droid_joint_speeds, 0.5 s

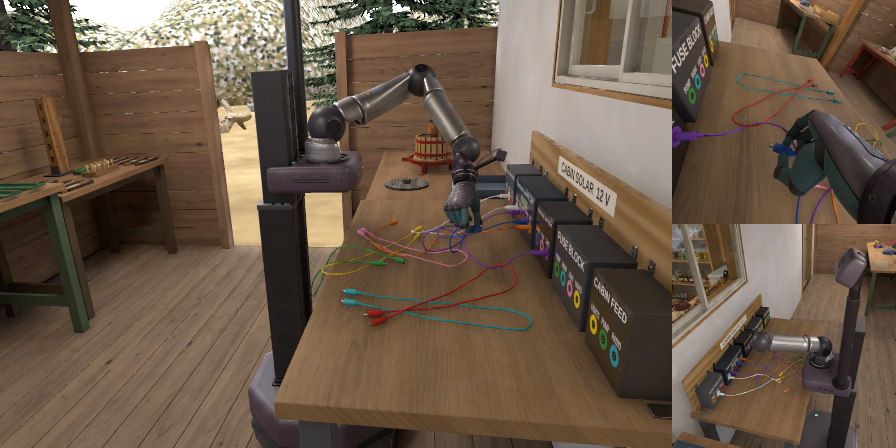R joints -32 71 -63 106 35 29 93, 478 -243 886, 29 -17 -94, -51 -86 0, 2, tips 17 34 106, 18 58 108, 7 45 63, -10 43 55, -22 42 51. Torso joints 724. Base. Camera 322 -1428 1309, -16 93 -32, 99 15 -5

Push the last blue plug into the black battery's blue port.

[0.22, -0.21, 0.42, -0.03, -0.15, -0.61, -0.54, 1.00, -0.002, 0.007, -0.006, 0.002, -0.008, -0.006, 0.000, 0.000, 0.000, 0.000, 0.000, 0.000, 0.000, 0.000, 0.000, 0.000, 0.000, 0.000, 0.000]
